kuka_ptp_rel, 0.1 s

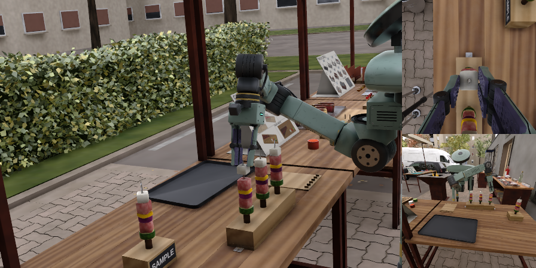R joints 6 113 -60 102 -64 95 17, 476 392 1054, 0 30 -95, 100 0 0, 26. Torso joints 561. Base. Camera -79 1475 1437, 52 -82 -24, -86 -51 -9

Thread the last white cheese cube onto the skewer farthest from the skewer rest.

PTP_REL {A1 0.12, A2 -0.27, A3 -0.30, A4 0.45, A5 -0.26, A6 -0.32, A7 0.07}
GRIP(40.2)
